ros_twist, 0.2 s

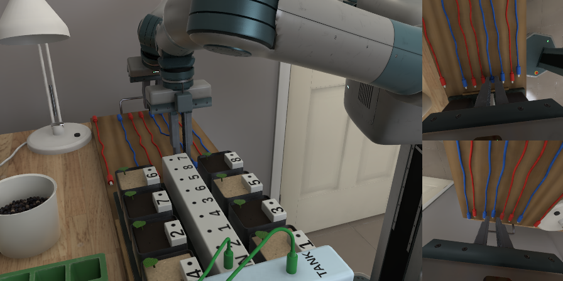R 635 -213 82, 15 -47 -87, 95 30 0, 19. L 540 88 71, -1 5 -100, -95 -31 0, 12. Base. Camera 499 879 520, -3 -89 -46, -100 3 -1

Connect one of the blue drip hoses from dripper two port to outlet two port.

right_twist: {linear: {x: 0.009, y: 0.000, z: -0.057}, angular: {x: 0.00, y: 0.00, z: -0.02}}
right_gripper: {position: 0.019}
left_twist: {linear: {x: 0.000, y: 0.000, z: 0.000}, angular: {x: 0.00, y: 0.00, z: 0.00}}
left_gripper: {position: 0.000}
cmd_vel: {linear: {x: 0.000, y: 0.000}, angular: {z: 0.00}}
